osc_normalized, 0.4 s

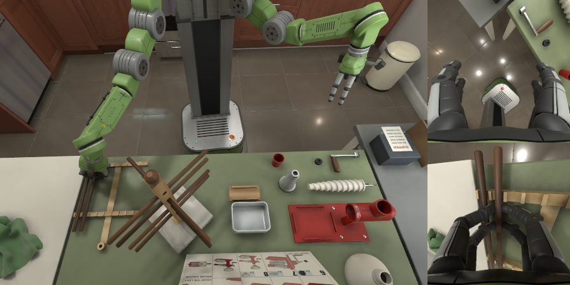R 556 -513 27, -3 -38 -93, 7 92 -38, 7, tips 18 -11 147, 18 12 147, -18 12 147, -18 -12 146. L 402 488 211, 15 13 -98, 71 -71 2, 126, tips 18 74 147, 18 -74 147, -18 -74 147, -18 74 147. Base. Camera 953 -60 854, -50 4 -86, 11 99 -2

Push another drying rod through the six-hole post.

[-0.001, 0.001, 0.139, 0.000, 0.000, 0.000, 1.00, 0.000, 0.000, 0.000, 0.000, 0.000, 0.000, 0.000, 0.000, 0.000, 0.000, 0.000, 0.000, 0.000, 0.000, 0.000, 0.000, 0.000, 0.000, -1.00, 0.000, 0.000, 0.000, 0.000, 0.000, 0.000, 0.000, 0.000, 0.000, 0.000, 0.000, 0.000, 0.000, 0.000, 0.000]
